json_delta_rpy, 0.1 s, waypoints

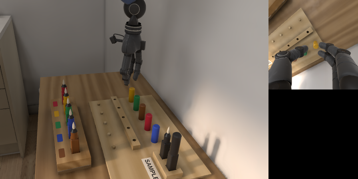R 802 174 123, -1 0 -100, 42 91 -1, 33, tips 0 -28 176, 15 27 178, -15 27 178. Camera 719 -651 517, 11 87 -47, 99 -9 6

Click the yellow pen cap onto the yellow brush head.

{"arm": {"position": {"x": 11.6, "y": 3.5, "z": -21.8}, "rotation": {"roll": 0.1, "pitch": -0.8, "yaw": 0.2}, "thumb": {"thumb_x": 0.0, "thumb_y": -0.1, "thumb_z": 0.0}, "index": {"index_x": 0.0, "index_y": 0.7, "index_z": 0.0}, "middle": {"middle_x": 0.0, "middle_y": 0.6, "middle_z": 0.2}}}
